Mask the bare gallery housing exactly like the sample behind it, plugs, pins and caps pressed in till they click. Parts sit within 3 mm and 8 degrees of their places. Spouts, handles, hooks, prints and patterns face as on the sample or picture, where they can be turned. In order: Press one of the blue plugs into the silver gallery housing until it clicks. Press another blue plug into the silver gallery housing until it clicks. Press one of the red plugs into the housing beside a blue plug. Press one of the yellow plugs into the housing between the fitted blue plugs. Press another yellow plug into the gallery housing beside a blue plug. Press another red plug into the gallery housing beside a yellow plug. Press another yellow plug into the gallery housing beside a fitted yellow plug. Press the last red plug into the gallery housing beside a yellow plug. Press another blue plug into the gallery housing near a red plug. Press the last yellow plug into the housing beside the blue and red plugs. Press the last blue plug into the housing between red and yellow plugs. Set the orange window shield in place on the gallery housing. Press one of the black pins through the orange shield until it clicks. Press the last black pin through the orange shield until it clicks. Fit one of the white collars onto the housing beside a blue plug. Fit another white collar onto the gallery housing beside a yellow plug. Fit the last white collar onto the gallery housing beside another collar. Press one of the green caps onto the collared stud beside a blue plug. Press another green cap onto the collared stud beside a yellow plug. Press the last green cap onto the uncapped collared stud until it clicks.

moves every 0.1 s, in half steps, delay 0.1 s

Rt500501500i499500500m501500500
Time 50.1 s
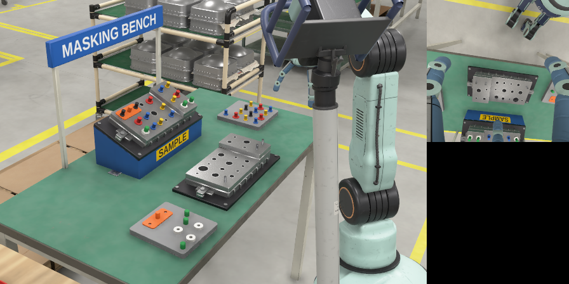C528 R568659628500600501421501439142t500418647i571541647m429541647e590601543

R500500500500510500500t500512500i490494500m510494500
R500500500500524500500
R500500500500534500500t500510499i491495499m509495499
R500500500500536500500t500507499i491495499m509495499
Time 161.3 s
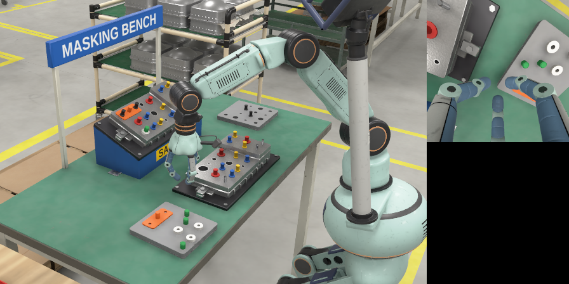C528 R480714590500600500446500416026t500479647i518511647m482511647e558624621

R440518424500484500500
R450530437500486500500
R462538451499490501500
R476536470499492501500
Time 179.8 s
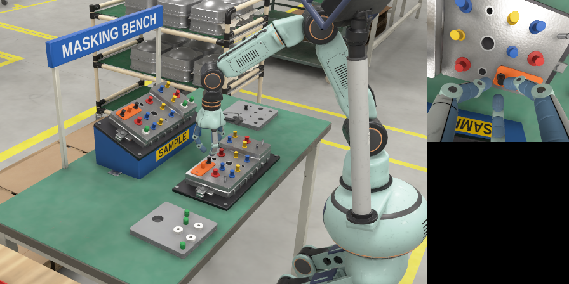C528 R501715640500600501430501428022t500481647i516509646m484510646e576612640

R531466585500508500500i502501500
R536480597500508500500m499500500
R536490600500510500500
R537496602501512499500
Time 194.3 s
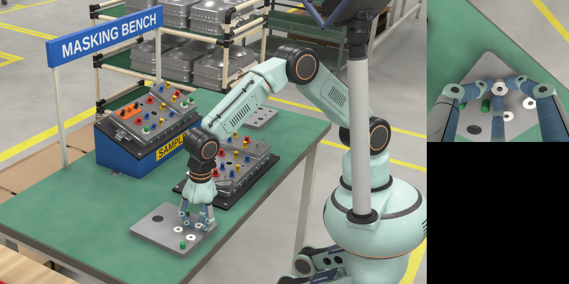C528 R492734563499600500462500408021t500483646i518510646m484509646e556631606

R503454506500494500500
R507436516500490500500t500503499i496498499m504499499
R514430534499486499500
R523432554499480499500i495498498
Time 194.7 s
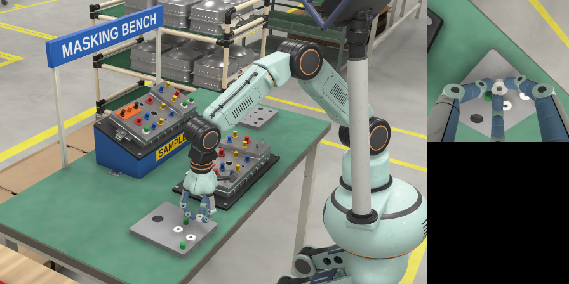C528 R493725564499600500466500406021t500483647i517510646m484509646e559627608

R530448572500476500500m505498498
R533466583501476499500
R536482589501474499500i495497498
R539494592501474499500t500504499i494497498m506497498
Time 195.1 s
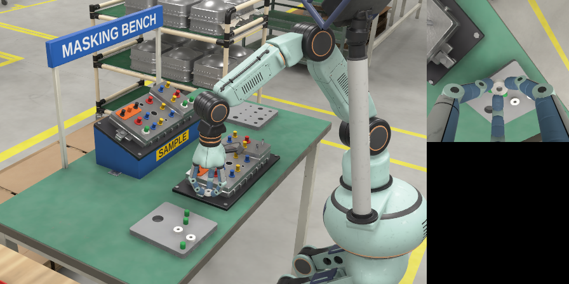C528 R499714579499600500482500402021t500483646i517510646m484509647e568617619

R539500592501476499500t500504498m506497497
R537504590500476500500
R533510578500480500500i494497497
R527516564501486499500
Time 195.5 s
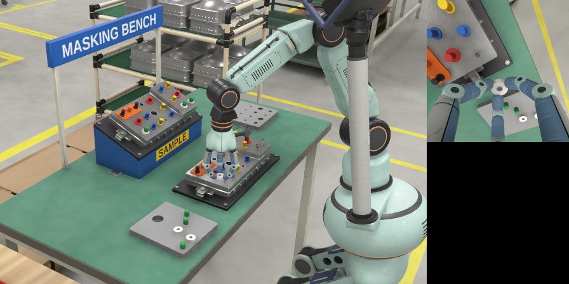C528 R508714599499600499501499400020t500484646i517510647m484509646e579610629

R517518542501490499500t500503499m505498498
R509518523t500502499i495498498m504498498
R503512508
hold
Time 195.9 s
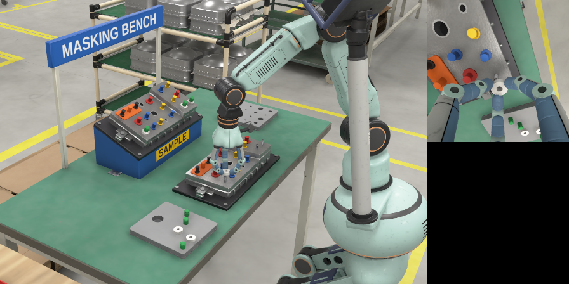C528 R512717610500600500509500400020t500483646i517510646m484509646e582609633

R500500500
hold
hold
R497504503
R496506504
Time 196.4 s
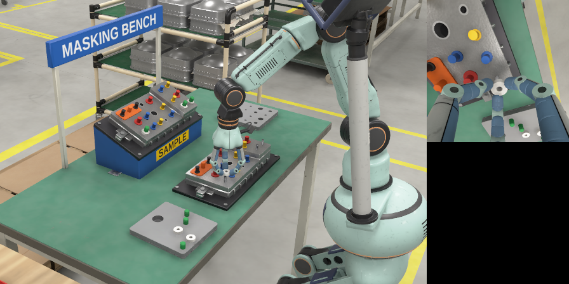C528 R512718610500600500509500400021t500483646i517510646m484509646e582609633

R497508503
R499508501
R500508500
R500510500
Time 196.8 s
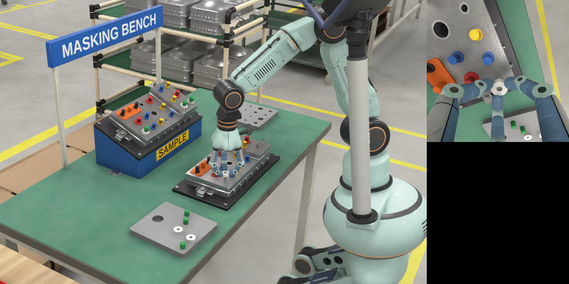C528 R511720611500600500509500400021t500483646i517510646m484509646e580609633

R500512500i496497498m505499498
R500510500
R500510500
R500512500
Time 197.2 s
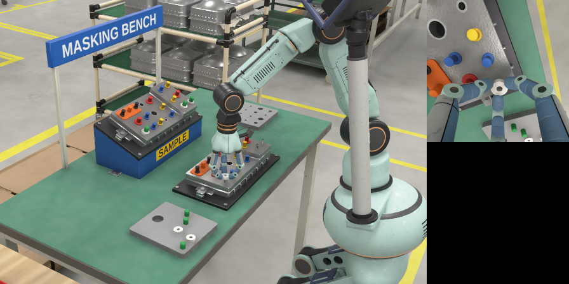C528 R511722610500600500509500400021t500483646i518510646m484509646e579610632

R500512500
R500510500
R500510500
R500512500
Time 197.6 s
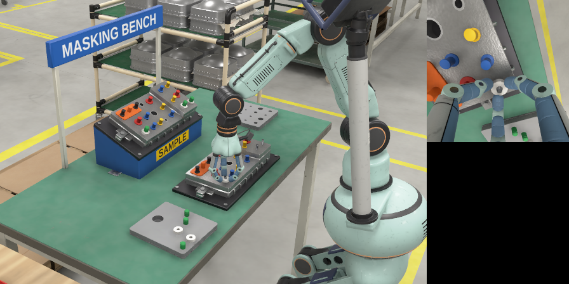C528 R511725610500600500509500400021t500483646i518509646m485509646e578611632

R500510500
hold
hold
R500502500500498500500t500502500i496499499m503499500
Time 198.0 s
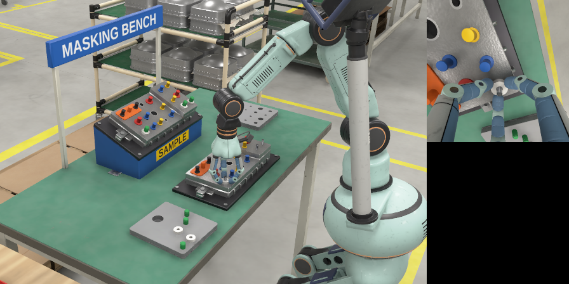C528 R511726610500600500509500400021t500483646i518509646m485509646e577611632

Rt500501500i499500500m501500500
Rt500498500i501501500m499501500
Rt500496500i503502500m497502500
Rt500495500i504502500m496502500
hold
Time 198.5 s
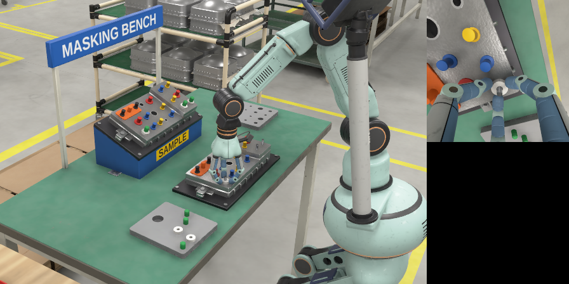C528 R511726611500600500510500401023t500482646i519510646m484510646e577611632

Rm497502500
Rt500498500i502501500
Ri502501500
Rm498501500
R500498500
R500486500i502500501
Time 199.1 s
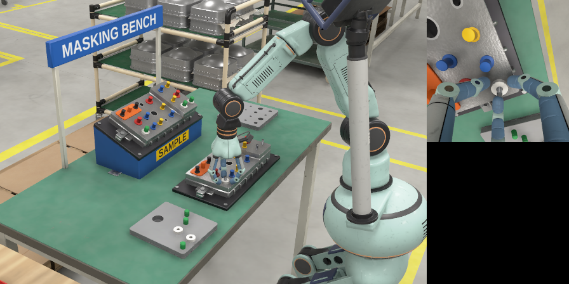C528 R511726610500600500510500401031t500478646i522512646m480512646e577611632

R499472496t500498501i499499501m500500501
R493462482500502500500
R486460463500504500500t500497501i499501500m499500501
R476466439500506500500t500498500
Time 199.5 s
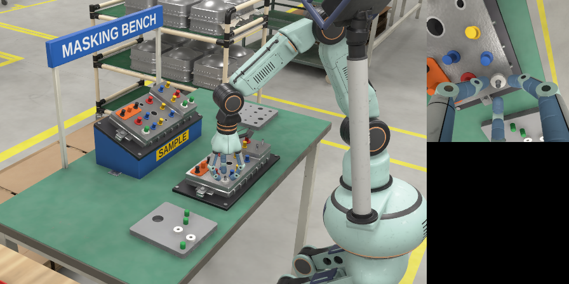C528 R511721609500600500509500400033t500476647i522512647m479512647e579610632

R470476419500508500500
R464486408500510500500
R463494404500510500500
R463498404500510500500
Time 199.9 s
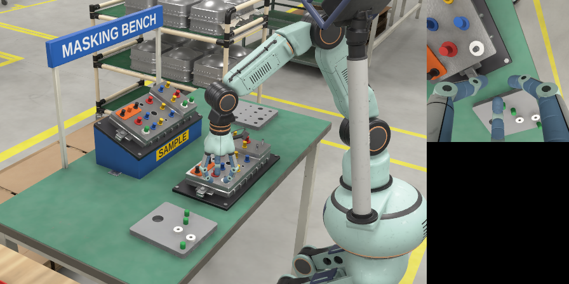C528 R504715592500600500503500400035t500474647i522513647m478512647e574613625

R463500404500512500500
R463504404499512501500
R463510407499510501500
R464516405499510501500
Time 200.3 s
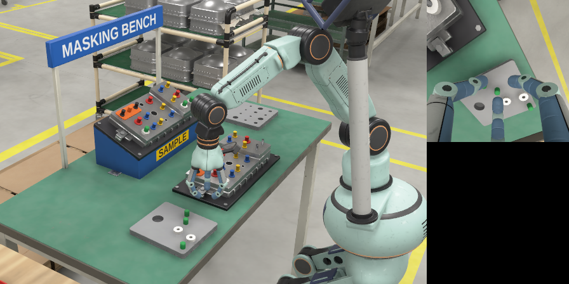C528 R496715571500600501495501400035t500474647i522513647m478512647e564621613

R467528414499510501500
R473540428499508501500
R480546449499506501500
R490540476499504501500
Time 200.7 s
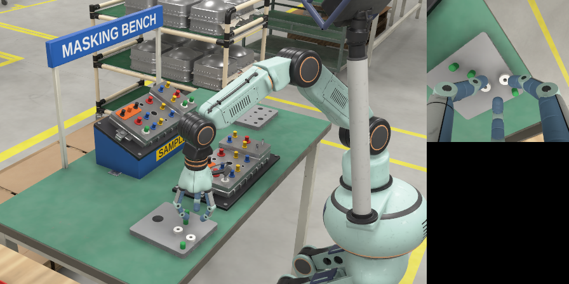C528 R488722551500600501487501401035t500474647i522513647m478512647e555635599

R496528493
R499514499
hold
hold
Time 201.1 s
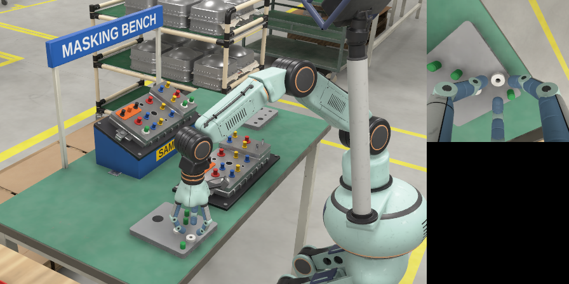C528 R487727549500600501486501401035t500474647i522513647m478512647e554637597

R499506501
R499516501
R499526501
R499532501t500505500i495497500m505497500
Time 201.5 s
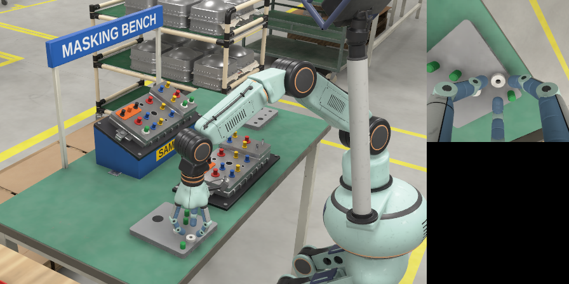C528 R487729549500600500486500401035t500474647i522513647m478512647e553638597

R499528501
R500520500t500505500i495497500m505497500
R501510501t500505500i495497500m505497500
R501506501t500505500i495497500m505497500
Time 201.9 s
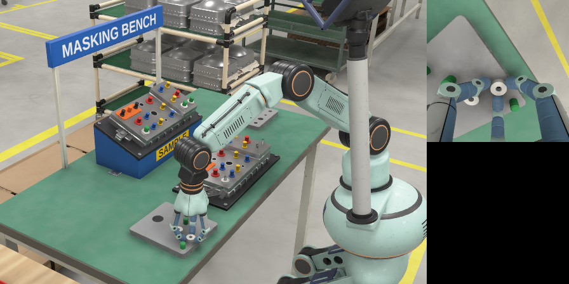C528 R487734549499600500486500401025t500479647i518510647m482510647e552639597

Rt500503500i500499500m501500500
Rt500503498i495497497m505497497
Rt500504497i493496496m507496496
hold
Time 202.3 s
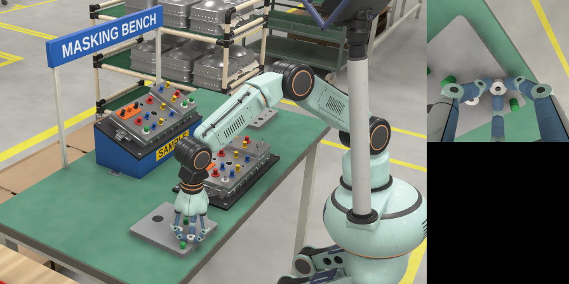C528 R487734549499600500486500401021t500482647i516509647m484509647e552639597

R500492500i494497498
R501474501m506497498
R504444507
R509424517
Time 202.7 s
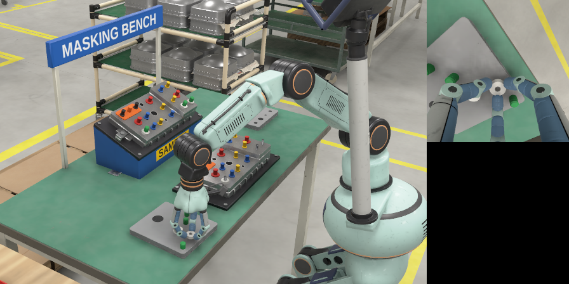C528 R487730549499600500486500401021t500482646i516509647m484509647e553638597

R519416535499498499500
R527420555500496497500
R536436575501494499500
R543458588
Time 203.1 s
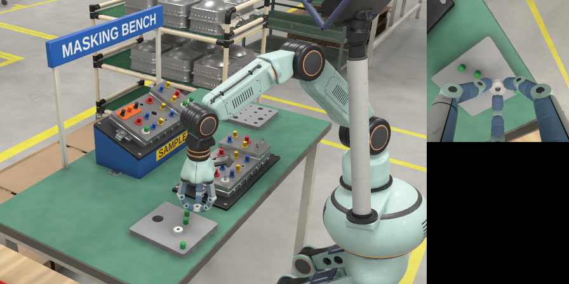C528 R492713559500600500488500401021t500482646i516509647m484509647e559628605

R548476596500496500500
R550488597500494500500
R548496599501494499500
R547498597501494499500
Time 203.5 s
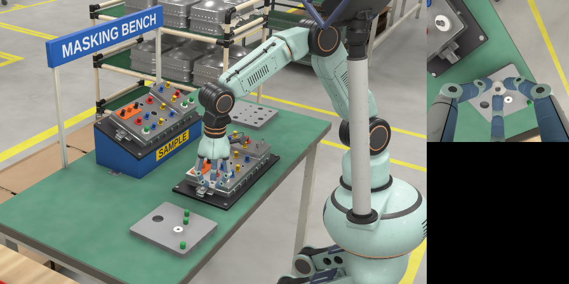C528 R504708583499600500492500400021t500482646i516509647m484509647e574613622

R547498597501494499500
R550500600501494499500
R548500599501494499500
R548500599501496499500
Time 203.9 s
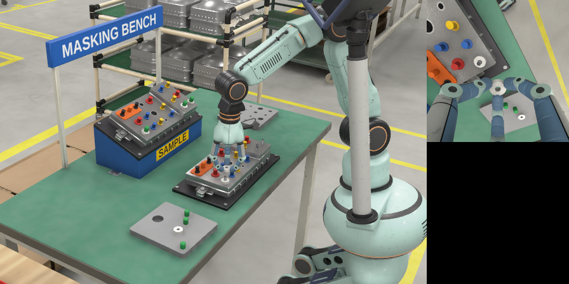C528 R513708602499600500496500400021t500482646i516509647m484509647e584608631

R548498599501496499500
R548498599501494499500
R548500596501494499500
R548500596501496499500
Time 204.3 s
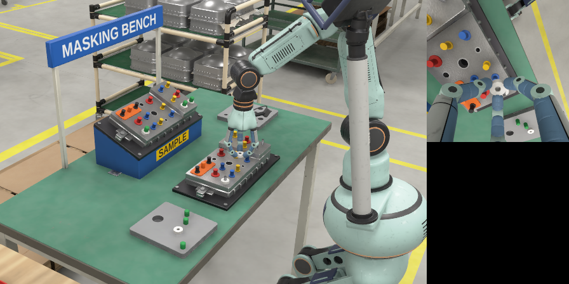C528 R524708624500600499500499400021t500482646i516509647m484509647e597603638

R547502597503496500500
R546504596503496500500
R541510589501496499500
R536514578
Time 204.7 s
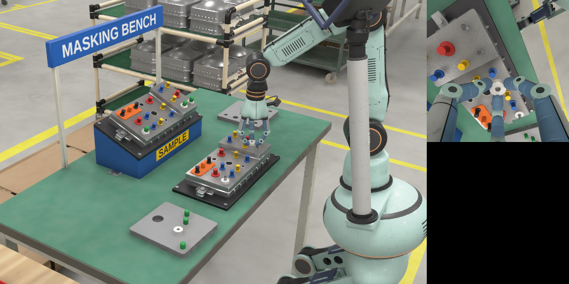C528 R535709645500600500504500400021t500482646i516509647m484509647e609601639

R524518555501498499500
R514518531
R504514513
hold
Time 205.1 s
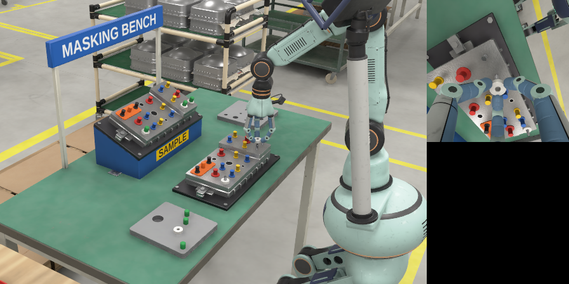C528 R540713655500600500505500400021t500482646i516509647m484509647e610601638

Rt500503499i493498497m507497497
hold
hold
R500504500
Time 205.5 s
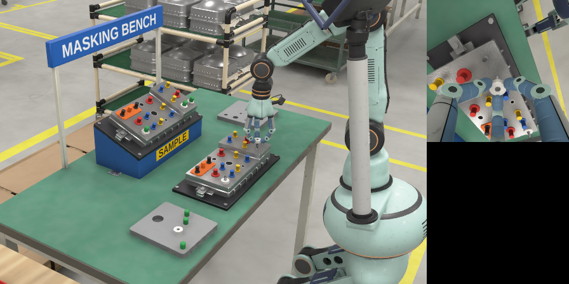C528 R540713655500600500505500400021t500482646i515510647m484509647e609601638

R500510500
R500512500
R499510501
R500510500
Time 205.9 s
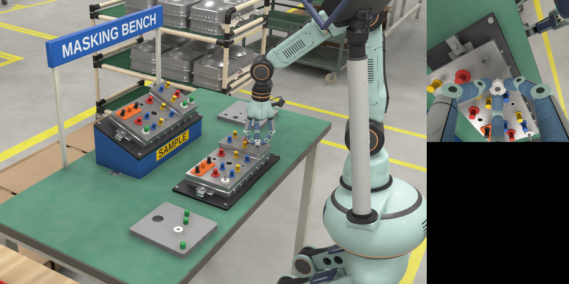C528 R540715655500600500505500400021t500482646i515510647m484509647e608601639

R500512500
R500512500
R500510500
R500510500i495498497m506497497
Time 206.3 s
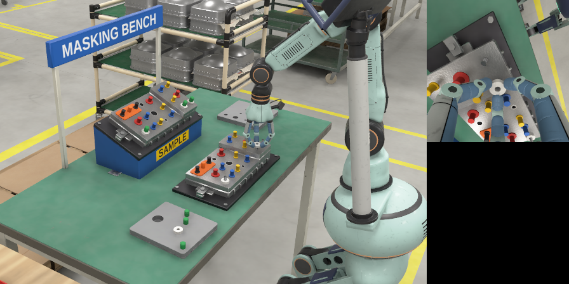C528 R540717655500600500505500400021t500481646i515510647m484509647e607602639

R500512500t500502500i496498498m505497498
R500512500
R500510500
R500510500t500503499
